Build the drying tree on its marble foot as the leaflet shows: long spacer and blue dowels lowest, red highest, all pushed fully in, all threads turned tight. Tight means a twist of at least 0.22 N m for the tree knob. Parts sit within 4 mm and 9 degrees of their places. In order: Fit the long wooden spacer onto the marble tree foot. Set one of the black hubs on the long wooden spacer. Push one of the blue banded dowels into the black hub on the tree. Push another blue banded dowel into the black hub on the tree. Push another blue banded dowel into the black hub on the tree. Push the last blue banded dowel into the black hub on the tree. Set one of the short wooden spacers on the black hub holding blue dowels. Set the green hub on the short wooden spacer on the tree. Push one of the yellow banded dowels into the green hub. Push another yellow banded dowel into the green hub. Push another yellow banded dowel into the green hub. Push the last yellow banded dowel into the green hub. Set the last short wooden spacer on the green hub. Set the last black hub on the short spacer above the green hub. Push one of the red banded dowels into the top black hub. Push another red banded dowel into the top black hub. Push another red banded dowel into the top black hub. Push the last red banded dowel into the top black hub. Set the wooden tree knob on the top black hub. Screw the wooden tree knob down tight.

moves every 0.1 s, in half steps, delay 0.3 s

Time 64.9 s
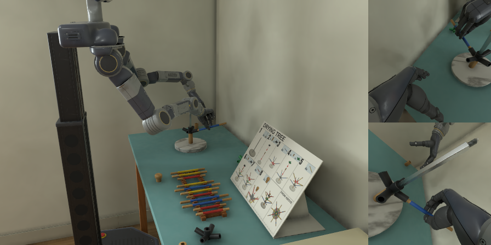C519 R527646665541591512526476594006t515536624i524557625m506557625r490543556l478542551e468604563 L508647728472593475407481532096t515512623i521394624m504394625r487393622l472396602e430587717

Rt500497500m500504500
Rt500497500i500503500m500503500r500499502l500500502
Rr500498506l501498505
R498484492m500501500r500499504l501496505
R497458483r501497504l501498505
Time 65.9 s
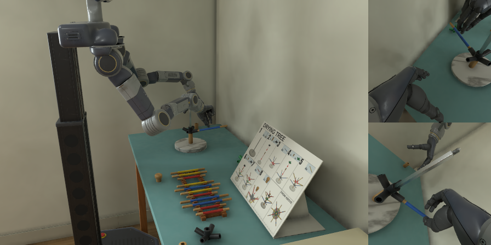C519 R527640663541591512525476594017t515531624i524563625m506563625r490540562l479539557e467604560 L508647728473593475407481532096t515512623i521394624m504394625r487393622l472396602e430587717

R493520396498488508500r500501501
R491520396496486509500
R491518396496486509500
R489514394496486509500
R489510394496486509500e473496460
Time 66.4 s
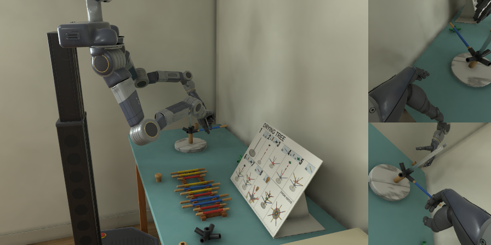C519 R525641635534593515517478596017t515531624i524563625m506563625r490540565l478539559e457608542 L508647728472593475407481532096t515512623i521394624m504394625r487393622l472396602e430587717

R488508395496484509500e481492460
R488506392497484511500e484490463
R488502392497486511500e487486463
R487500393496486509500e493484462
R485500394496484509500
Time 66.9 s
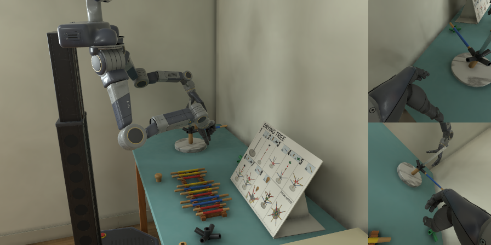C519 R522644608525595516505482598017t515531624i524563625m506563625r490540566l478539559e447608532 L508647728473593475407481532096t515512623i521394624m504394625r487393622l472396602e430587717

R487500393495486510500
R488502392495486510500
R488504392497486511500
R489508394497486511500e514468461
R491512396496486509500e518466464
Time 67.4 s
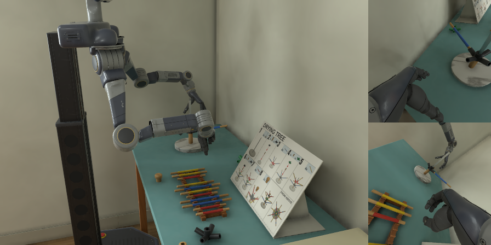C519 R518644580515597516493485599017t515531624i524563625m506563625r490540566l478539559e444605522 L508647728473593475407481532096t515512623i521394624m504394625r487393622l472396602e430587717

R492518397495486508500e521468469
R495526400495488508500e527468474
R498532405495490508500e534468479
R499536414495490508500
R497544434497490507500
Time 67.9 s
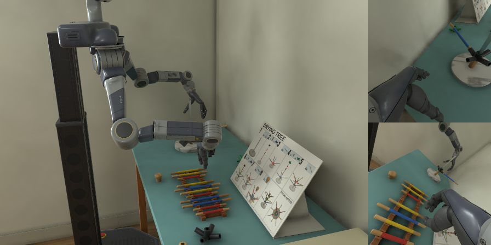C519 R516647551505599515481486597017t515531624i524563625m506563625r490540566l478539559e447597513 L508647728473593475407481532096t515512623i521394624m504394625r487393622l472396602e430587717

R498550462498494504500
R499540482497496502500
R497518495
hold
hold
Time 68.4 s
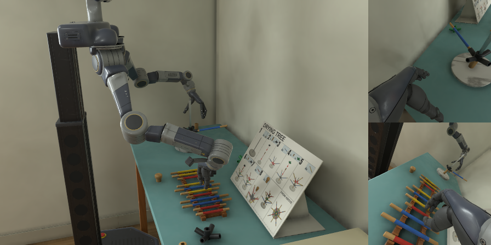C519 R515657532498599513474487596017t515531624i524563625m506563625r490540566l478539559e456591511 L508647727473593475407481532096t515512623i521394624m504394625r487393622l472396602e430587717

hold
hold
hold
hold
R498500501
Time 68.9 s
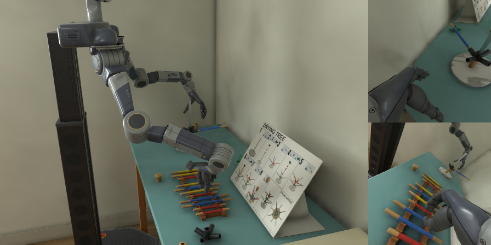C519 R515661531497599512473488595017t515531624i524563625m506563625r490540566l478539559e457591512 L508647728473593475407481532096t515512623i521394624m504394625r487393622l472396602e430587717

R499500503
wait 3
R498518501
R498536501500502500500
R498540501
R498534501
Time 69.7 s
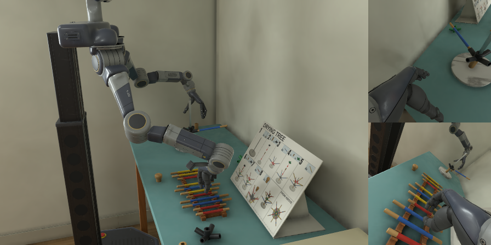C519 R515661531497599512473488595017t515531624i524563625m506563625r490540566l478539559e457591512 L508647728473593475407481532096t515512623i521394624m504394625r487393622l472396602e430587717

R498528501
R497520499
R497510499
hold
hold
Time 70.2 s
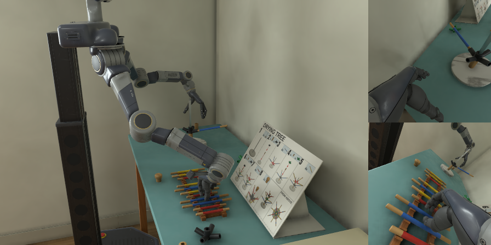C519 R516671531497599512474488596017t515531624i524563625m506563625r490540566l478539559e461592516 L508647728473593475407481532096t515512623i521394624m504394625r487393622l472396602e430587717

Rt500503500i500497500m500496500
Rt500504500i500496500
Rt500504500i500496500m500495500
Rt500504500i500496500m500495500
Rt500504500i500496500m500495500
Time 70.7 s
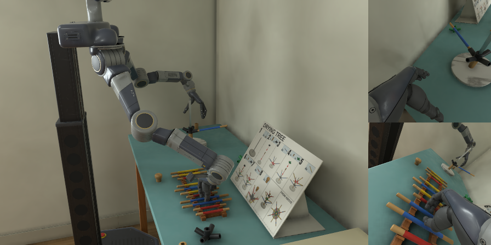C519 R515672531497599512474488596016t515531624i524562625m506562625r490540566l478539559e462592517 L508647728473593475407481532096t515512623i521394624m504394625r487393622l472396602e430587717

Rt500499500i500495500m500501500
Rt500502499i500499499m500499499
Rt501507498i499498499m500497498r500500499l501500499
Rt501512497i499497499m500494498r500500497l501501497
Rt501510497i499497499
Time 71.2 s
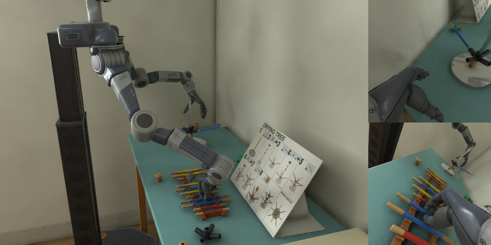C519 R515672531497599512474488596007t515535625i524557626m506557626r490540566l478539559e462592517 L508647728473593475407481532096t515512623i521394624m504394625r487393622l472396602e430587717

Ri499496498m499495498r500500497l501500497
R498490501r500500497l500500498
R498480501l500500498
R497470499i499496499r500500497l500500498
R497460499
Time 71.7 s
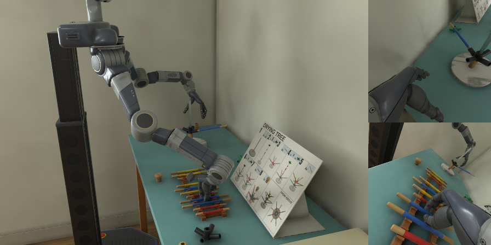C519 R515672531497599512474488596006t515536624i524557625m507557625r490540562l479540556e462592517 L508647728473593475407481532096t515512623i521394624m504394625r487393622l472396602e430587717

R497456499r500501497l500501498e486492481
R497460499
R497476499
R498492501r499501499l500501499
R498498501
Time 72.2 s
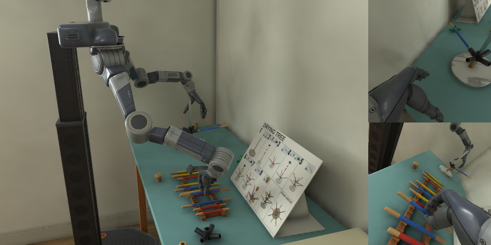C519 R516665531497599511474488596006t515536624i523557625m506556625r490540559l479540553e458591513 L508647728473593475407481532096t515512623i521394624m504394625r487393622l472396602e430587717

hold
Rt500509498r500501499l500501499
hold
R496496505
R490480525501496497500
R480462552503492493500
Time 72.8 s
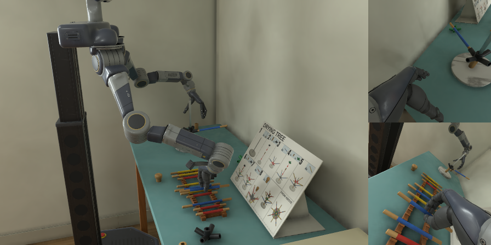C519 R515661531497599512474488596006t515536624i523557625m506556625r490542556l478542551e457591512 L508647728472593475407481532096t515512623i521394624m504394625r487393622l472396602e430587717

R472456573503484486500
R466460586503476482500e461522505
R466464591505472481500
R467464588505470481500
R468466582506470480500
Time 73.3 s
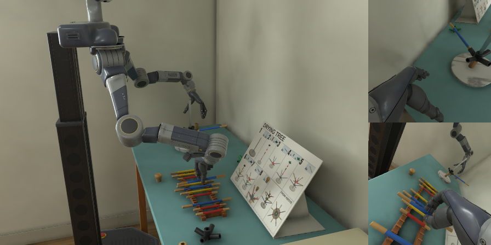C519 R513656539500599513469488594006t515536625i523557625m506556625r490542556l478542551e449595512 L508647727472593475407481532096t515512623i521394624m504394625r487393622l472396602e430587717

R468466578505470478500
R469466575505472478500e490510511
R467468574506472480500e498506508
R468468571506470480500
R470468570504470479500
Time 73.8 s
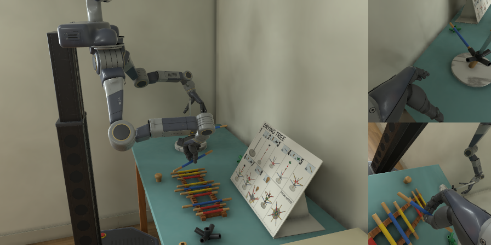C519 R504645565517597519441495580006t515536625i523557625m506556625r490542556l478542551e442600516 L508647728472593475407481532096t515512623i521394624m504394625r487393622l472396602e431587717

R471468567504472479500
R469468568506472480500
R469468565506470480500
R469468565505470478500
R471470564505472478500
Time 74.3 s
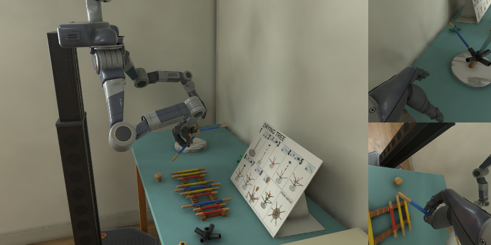C519 R496636585529591529421506561006t515536625i523557625m506556625r490542556l478542551e442602518 L508647728473593475407481532096t515512623i521394624m504394625r487393622l472396602e431587717

R471472564505472478500e538494509
R471472564504470479500e544490511
R471474564505470481500e546492519
R471476564506470480500
R472478566505472478500
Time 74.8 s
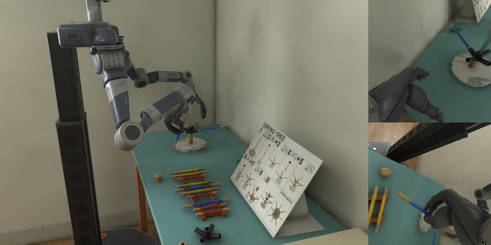C519 R489628604537583542410521538006t515536625i523557625m506556625r490542556l478542551e449602521 L508647728473593475407481532096t515512623i521394624m504394625r487393622l472396602e430587717

R472482569505472478500
R472486569505472478500
R472490569505470478500
R474494572506470480500t499509497r500501500
R476500573506472480500
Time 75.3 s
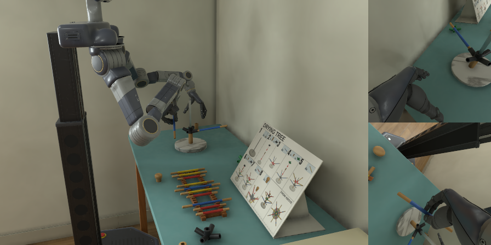C519 R482621623539573556408538514006t515536625i523557625m506556625r490542556l478542551e462600529 L508647728473593475407481532096t515512623i521394624m504394625r487393622l472396602e430587717

R475504571505472478500
R475510574505470478500
R476516576505470478500
R478520576505472478500
R478526576505472478500
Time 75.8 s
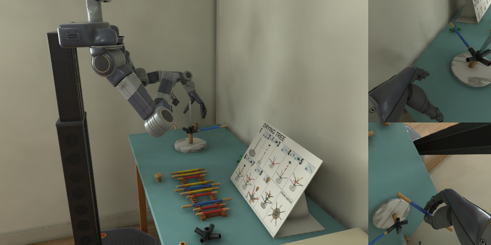C519 R475620644535563569417556491006t514536624i523557625m506556625r490543556l478542551e475596543 L508647728473593475407481532096t515512623i521394624m504394625r487393622l472396602e430587717

R480532578505470478500
R481536577504470479500
R484542578505472481500
R486546577505474481500
R492546564506476482500
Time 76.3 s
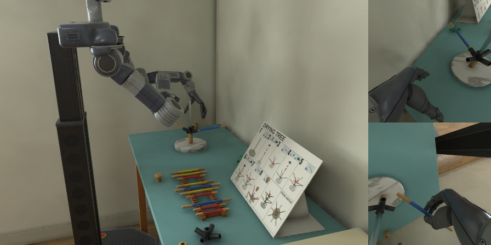C519 R469625664527554579433570475006t514536624i523557625m506556625r490543556l478542551e481592562 L508647728473593475407481532096t515512623i521394624m504394625r487393622l472396602e430587717

R500544547505480485500
R508540521502488492500
R513534502500496496500
R510520494
hold
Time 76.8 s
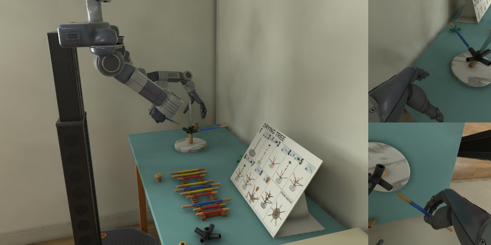C519 R465638686515547587456582463006t514536624i523557625m506556625r490543556l478542551e481589578 L508647728473593475407481532096t515512623i521394624m504394625r487393622l472396602e430587717

hold
hold
hold
hold
hold
hold
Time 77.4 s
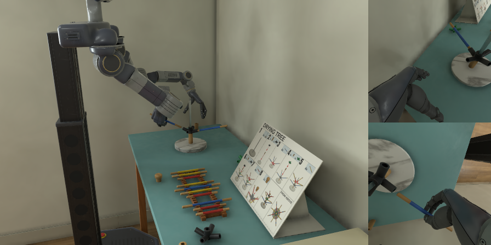C519 R467643687514547587458583462006t514536624i523557625m506556625r490543556l478542551e480590579 L508647728473593475407481532096t515512623i521394624m504394625r487393622l472396602e430587717

hold
R498498497
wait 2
R498498497
hold
R500498496501500502500
R508496493501500506500
R514494492505502511500t501509497
R509496492503502510500
hold
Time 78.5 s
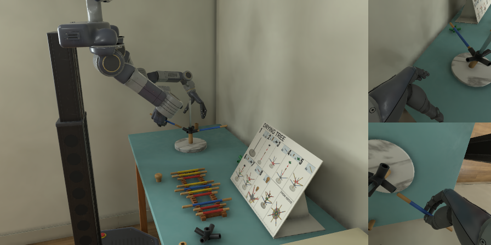C519 R467643686514547587458583463006t514536624i523557625m506556625r490543556l478542551e480590578 L508647728473593475407481532096t515512623i521394624m504394625r487393622l472396602e430587717

hold
R499498498
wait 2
R501498497499500498500
R503500498500500496500e508490505
R503500498e507492503
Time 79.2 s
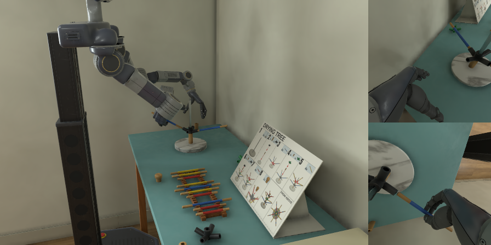C519 R469642685512546588453581464006t515536624i523557625m506556625r490543556l478542551e480591576 L508647728473593475407481532096t515512623i521394624m504394625r487393622l472396602e430587717

R502500496
R502500496
R502502496
hold
hold
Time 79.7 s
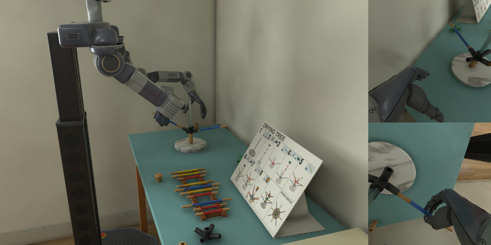C519 R470642685513546588454581464006t515536624i523557625m506556625r490543556l478542551e481590576 L508647728473593475407481532096t515512623i521394624m504394625r487393622l472396602e430587717

hold
R498498497
hold
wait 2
R502500496501500502500
R506502494
